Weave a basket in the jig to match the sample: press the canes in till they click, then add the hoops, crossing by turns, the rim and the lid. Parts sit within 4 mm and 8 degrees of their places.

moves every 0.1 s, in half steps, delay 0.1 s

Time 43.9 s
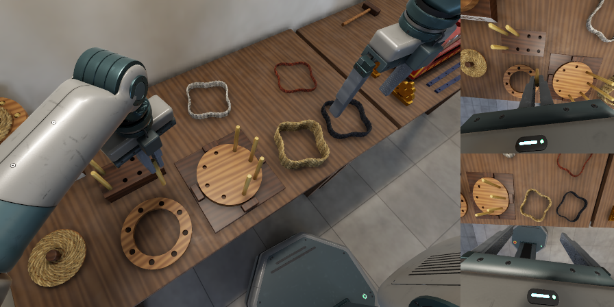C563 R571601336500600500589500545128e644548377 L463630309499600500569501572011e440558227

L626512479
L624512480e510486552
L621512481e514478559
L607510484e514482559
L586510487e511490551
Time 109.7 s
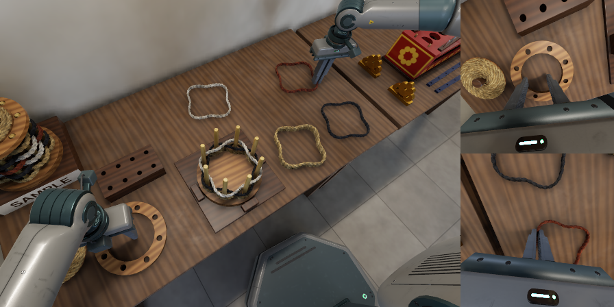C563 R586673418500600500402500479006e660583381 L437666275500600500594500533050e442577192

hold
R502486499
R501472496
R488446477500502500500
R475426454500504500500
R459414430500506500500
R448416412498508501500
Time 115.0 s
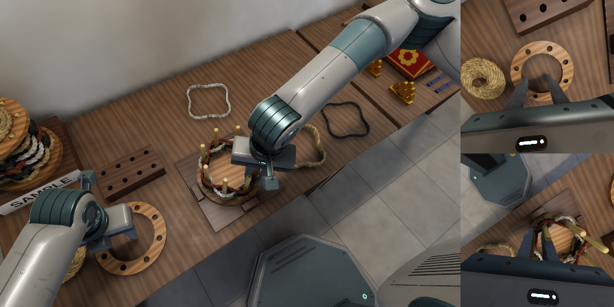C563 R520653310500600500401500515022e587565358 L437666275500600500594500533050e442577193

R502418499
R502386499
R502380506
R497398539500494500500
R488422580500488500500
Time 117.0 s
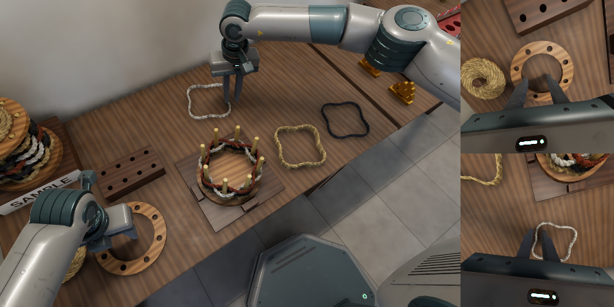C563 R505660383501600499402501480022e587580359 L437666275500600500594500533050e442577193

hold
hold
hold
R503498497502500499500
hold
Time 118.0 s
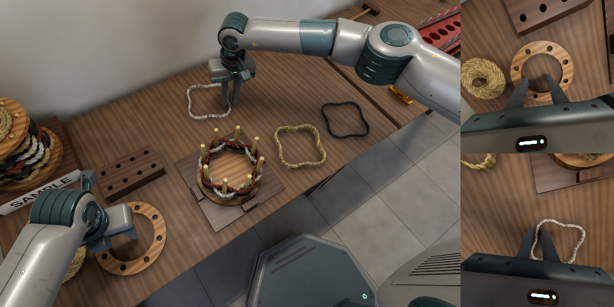C563 R504669386500600500402500478022e583587356 L437666275500600500594500533050e442577193

R504520499
hold
hold
R504498499500500500478
hold
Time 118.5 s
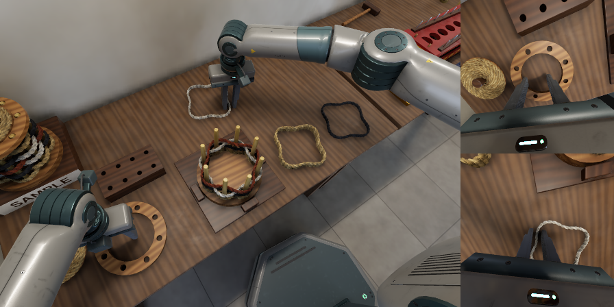C563 R504673386500600500403500478020e583590355 L437666275500600500594500533050e442577193

hold
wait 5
R505498496
hold
hold
hold
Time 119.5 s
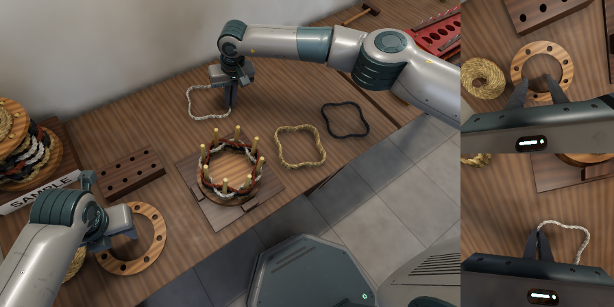C563 R505673386500600500403500477006e583590355 L437666275500600500594500533050e442577193

R504486499
R505470496
R507436485501498502500
R512408468501494502500
R516384454500492500500
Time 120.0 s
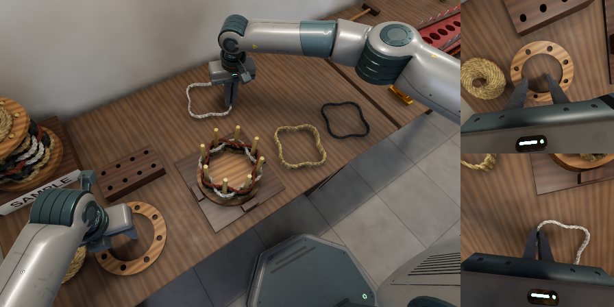C563 R505667385500600500403500477006e584587356 L437666275500600500594500533050e442577193

R521376444498490501500
R522374435497488499500
R524378428497486499500
R525384419497484499500
R529392412499482498500
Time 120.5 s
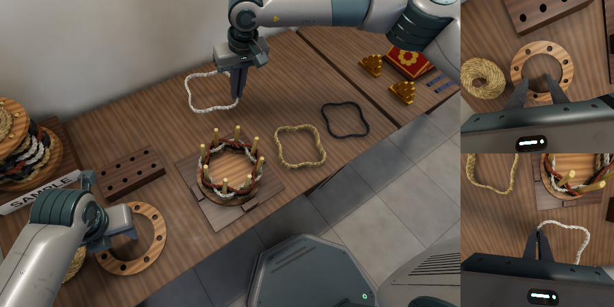C563 R509642373500600501405500469006e593570363 L437666275500600500594500533050e442577193

R532408398500480500500
R535424386500478500500
R540448376497476499500e516454499
R539470370497474499500e507468495
R541498367497474499500
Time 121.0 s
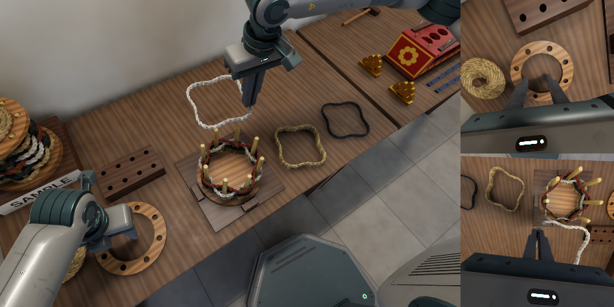C563 R515625350500600501411500454006e600556365 L437666275500600500594500533050e442577193

R539518370497474499500
R535530386497478499500
R530532409497482499500
R518522443
R509512471
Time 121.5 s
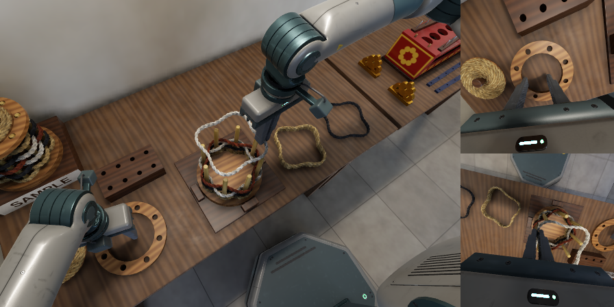C563 R523629326500600501420500440006e599555364 L437666275500600500594500533050e442577193

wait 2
R504498499
R504498499
R504502499
R504508499500502500500
R504512499
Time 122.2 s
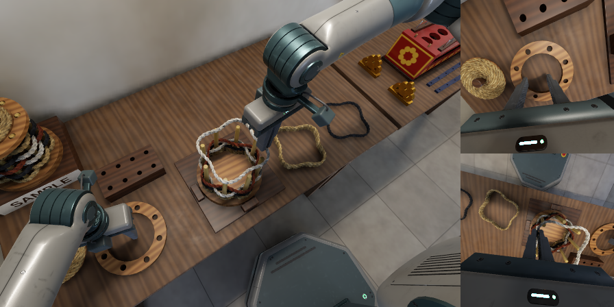C563 R523630324500600500420500440006e598555364 L437666275500600500594500533050e442577193

R502516499
R502520499
R502532499501500502500
R504554499
R504574499
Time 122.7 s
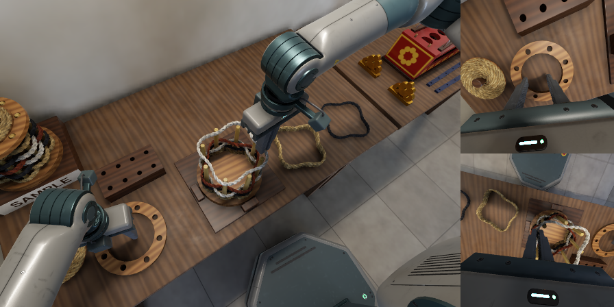C563 R523634324500600500420500440006e598558364 L437666275500600500594500533050e442577193

R504580499
R502570499
R504544499
hold
hold
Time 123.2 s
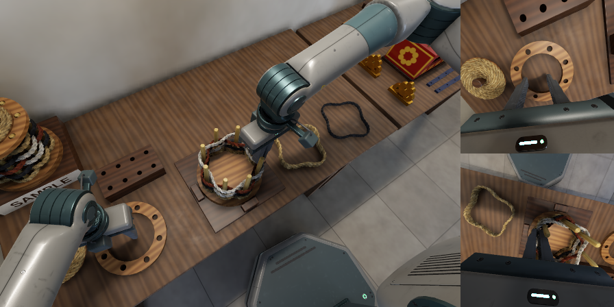C563 R523649324500600500420500440006e597567365 L437666275500600500594500533050e442577193

R504500499
hold
R504500499500500500516
hold
hold
R502498499
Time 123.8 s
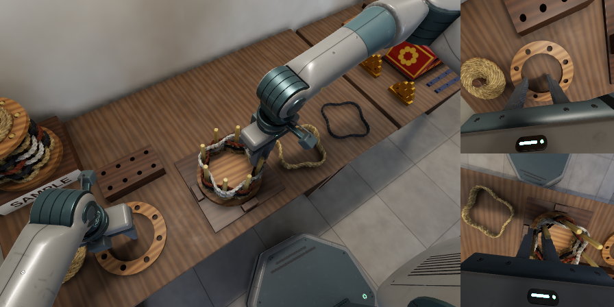C563 R523650324500600500420500440022e597568365 L437666275500600500594500533050e442577193

R502492499
R502464499
R502430499
R502404499
R510400503500498500500
R536424525500486500500
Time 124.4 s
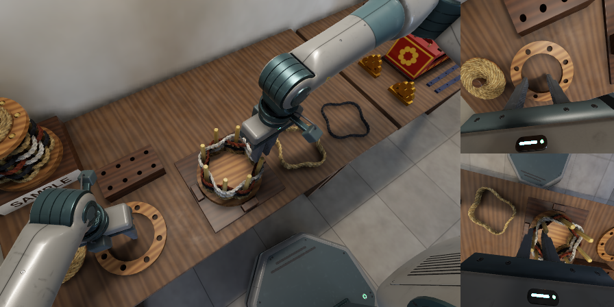C563 R523641324500600500420500440022e598562365 L437666275500600500594500533050e442577193

R572458553500474500500
R598492576500464500500
R612514586500460500500
R612526586499458498500
R612532584499458498500e618528542
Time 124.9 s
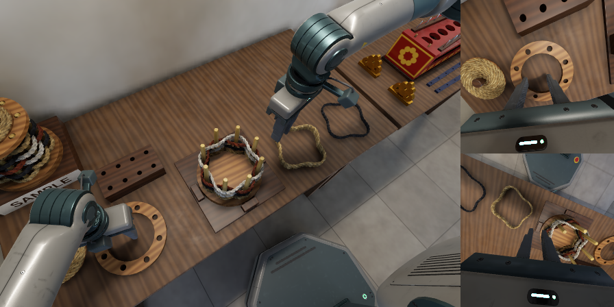C563 R537632335499600500432499427022e614558372 L437666275500600500594500533050e442577193

R609536583501460497500e620526535
R609538583502460499500
R611540582500460500500
R610542585500460500500
R609542583500460500500
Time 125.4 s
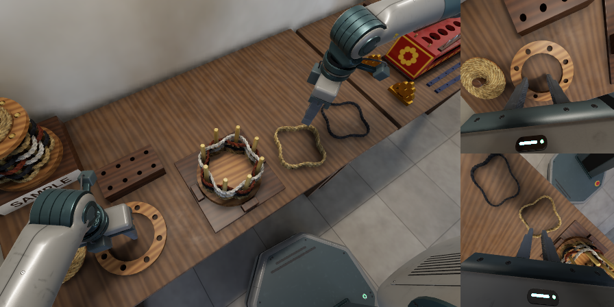C563 R560640354500600500457500410022e641565380 L437666275500600500594500533050e442577193

R607544583502460499500
R607546582501460497500e609530496
R607548582502460499500e609526490
R607550582500460500500e605524485
R607552582500460500500
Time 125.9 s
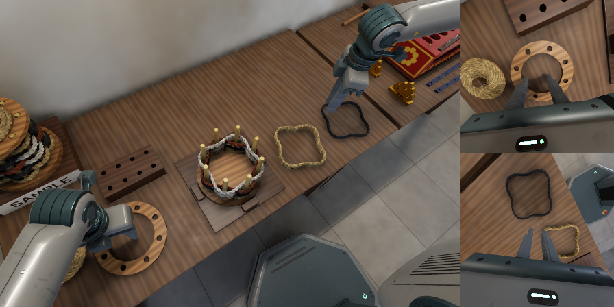C563 R582650372500600500486500401022e667572381 L437666275500600500594500533050e442577193

R604554580500462500500
R601554577502462499500
R592552570502466499500
R575544557502472499500
R548528534500482500500
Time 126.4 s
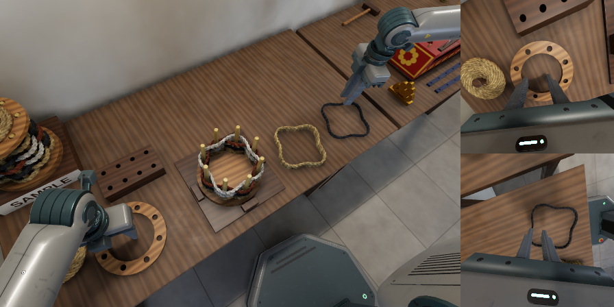C563 R604662389500600500514500401022e687578376 L437666275500600500594500533050e442577192

R523512517
hold
R502498499502500499500
hold
hold
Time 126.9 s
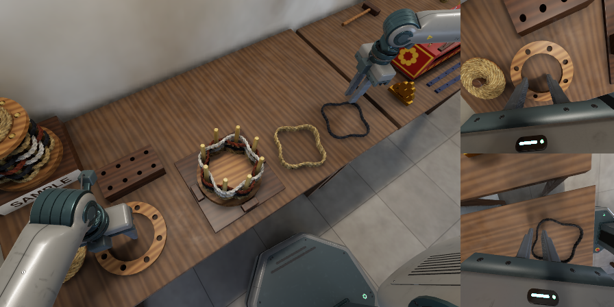C563 R610666394500600500522500402022e691580374 L437666275500600500594500533050e442577192

R501516497
R501532497
R501542497
R502536499e491510503
Re494504502
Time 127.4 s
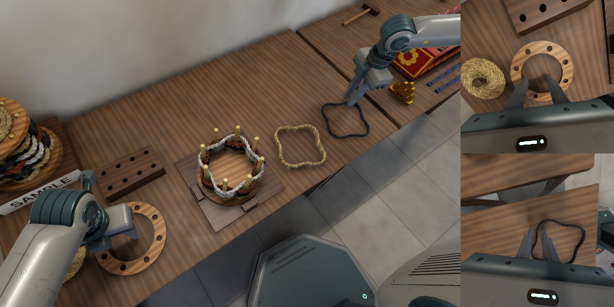C563 R610670394500600500522500402022e691582375 L437666275500600500594500533050e442577193

hold
R501500497
R501500497500502500478
R502500499
hold
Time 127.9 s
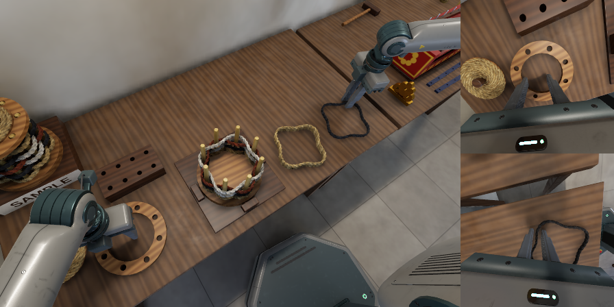C563 R610673393500600500521500402006e690583375 L437666275500600500594500533050e442577193

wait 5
R500500500
hold
hold
R502490499
R499476496
R478450486500502500500
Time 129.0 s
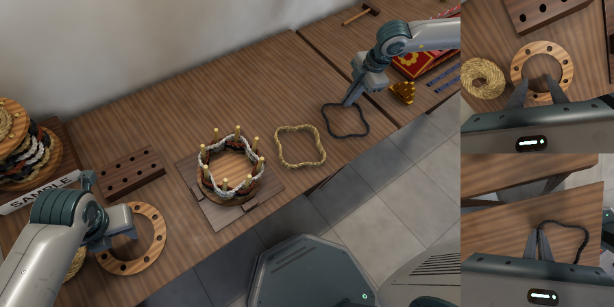C563 R610672394500600500521500402006e690583375 L437666275500600500594500533050e442577193

R453430470500504500500
R427418455500506500500
R414418447500508500500
R406420444500510500500e419460522
R405422440498510501500e407456520
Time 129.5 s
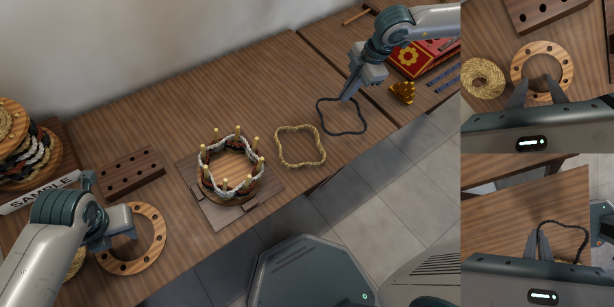C563 R597658386500600501517501401006e683577377 L437666275500600500594500533050e442577193

R402424439498510501500
R402428437498510501500
R400430437500512500500
R398434438500512500500
R397438436500510500500
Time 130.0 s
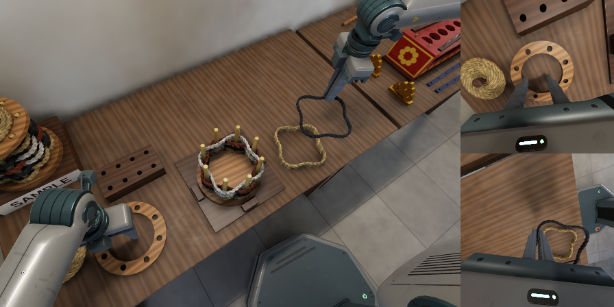C563 R576642373500600500509500400006e662568381 L437666275500600500594500533050e442578192

R395442435501510502500e385460493
R395446435501510502500e383462488
R394450433501512502500e383462481
R392456434498512501500
R389462431498512501500
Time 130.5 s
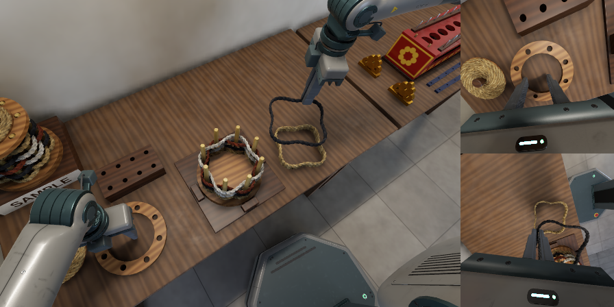C563 R553630359501600500501500400006e638559379 L437666275500600500594500533050e442577193

R387470431501512502500
R387480429501512502500
R387494431501512502500
R390508432501512502500
R403520441501510502500
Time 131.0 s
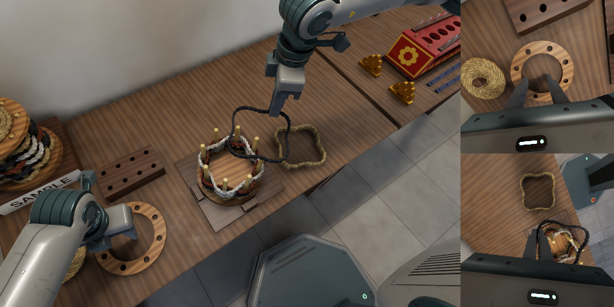C563 R528626345501600500492500400006e612556371 L437666275500600500594500533050e442577193

R423526450501508502500
R455520469
R480510486
hold
hold
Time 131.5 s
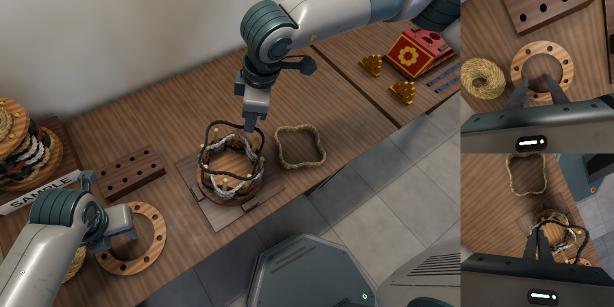C563 R515630337501600500487500401006e596558363 L437666275500600500594500533050e442577193

hold
hold
hold
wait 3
R506506498501502502500
R508514497
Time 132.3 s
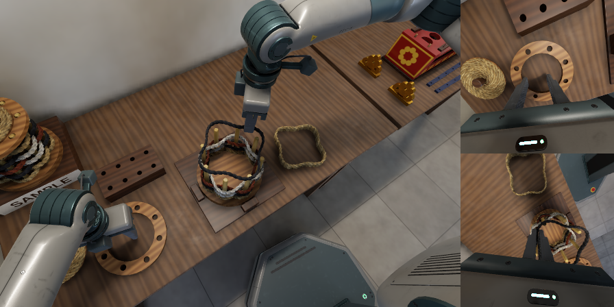C563 R515630337500600500487500401006e596558363 L437666275500600500594500533050e442577193

R508526497500504500500
R506534498
R502550499
R502562499
R502564499
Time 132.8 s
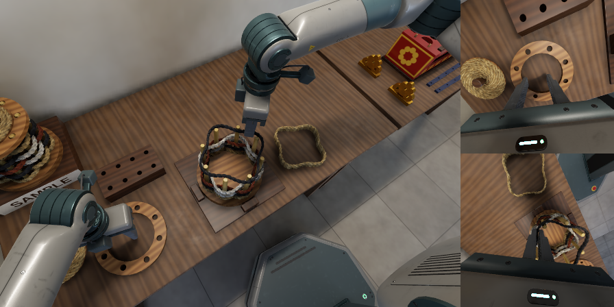C563 R516636337500600500485500401006e596562364 L437666275500600500594500533050e442577193

R504552499
R502532499
hold
hold
hold
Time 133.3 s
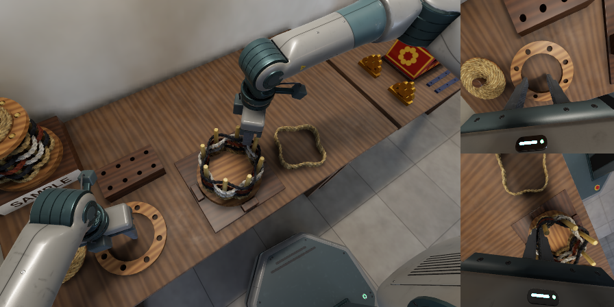C563 R515646337500600500485500401006e595568364 L437666275500600500594500533050e442577193

R502500499501500502516
hold
hold
hold
R504492499
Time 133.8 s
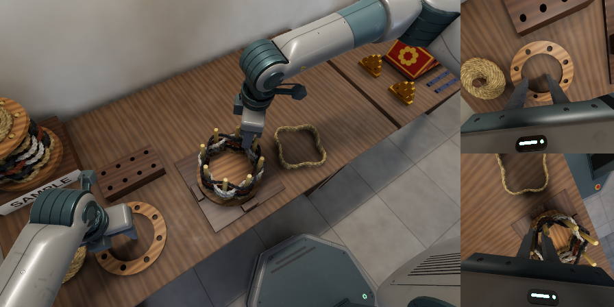C563 R515647337500600500485500401022e595568365 L437666275500600500594500533050e442577193

R504470499
R504444499
R502422499
R509416497500498500500
R542430494500496500500e529456509
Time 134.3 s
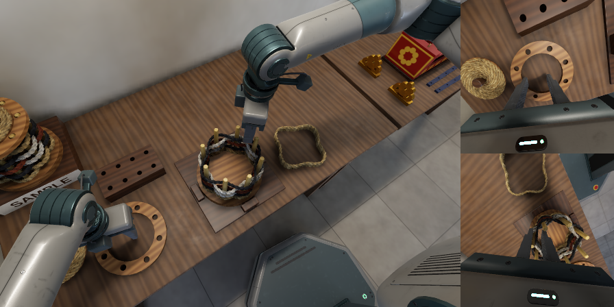C563 R515638337499600500485500401022e596564364 L437666275500600500594500533050e442577193

R581454491499492498500e560462526
R613496490500488500500
R623532489498486501500
R623564487497486499500
R618578486499488498500
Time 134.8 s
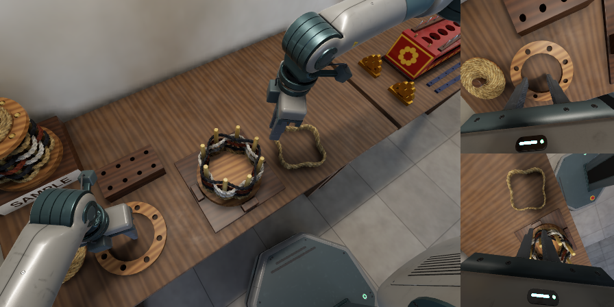C563 R534634335499600501493501400022e609557370 L437666275500600500594500533050e442577193

R614586486499488498500
R612586487499490498500
R612588487499490498500
R608586488499490498500
R595576488500490500500
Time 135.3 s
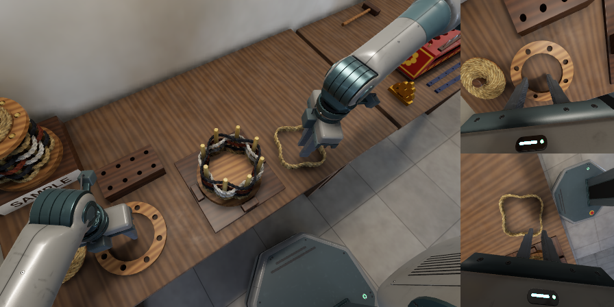C563 R557652333500600500501500400022e626568378 L437666275500600500594500533050e442577193

R577562490500492500500
R551536493500494500500
hold
R508502499
hold
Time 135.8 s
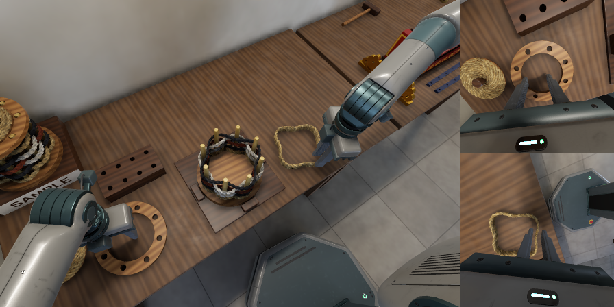C563 R570663331499600500506500400022e636576380 L437666275500600500594500533050e442577193

hold
hold
hold
R504516499e496504499
R506532498e496518501
R506540498
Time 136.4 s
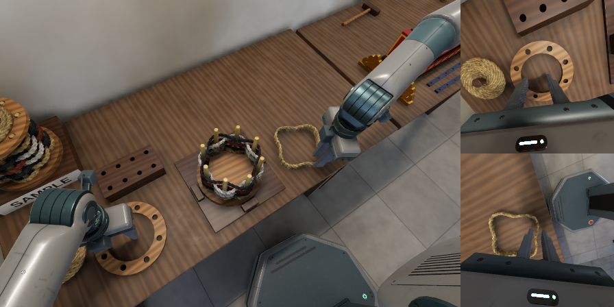C563 R570664331500600500506500400022e636576380 L437666275500600500594500533050e442577193

R504534499
R504522499
R502510499
hold
R502498499500500500478
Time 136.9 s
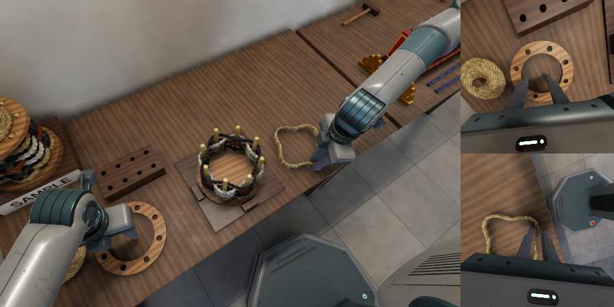C563 R570670331500600500506500400022e636580380 L437666275500600500594500533050e442577193

hold
R502498499
hold
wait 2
R502486499
R501470497
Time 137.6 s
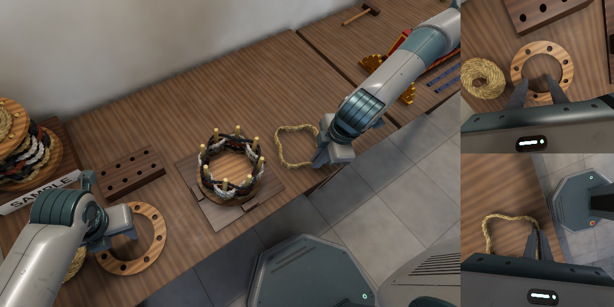C563 R570670331500600500506500400006e636580380 L437666275500600500594500533050e442577193

R497438497500498500500
R492412494500496500500
R482388491500494500500e485420493
R476380487500494500500e482416491
R467378484500492500500e471414485
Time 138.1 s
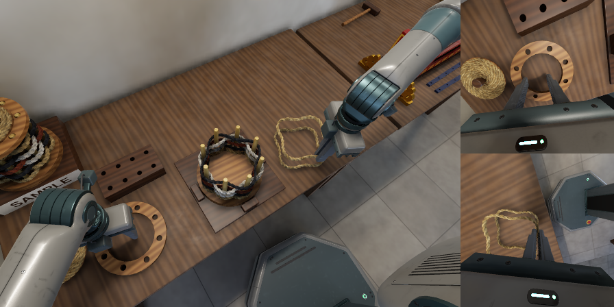C563 R568654330500600500508500400006e635572380 L437666275500600500594500533050e442577193

R457380481500488500500e464420481
R443390475500484500500e447430476
R428398470500482500500e433438470
R414418464500478500500e416452466
R401438460500476500500
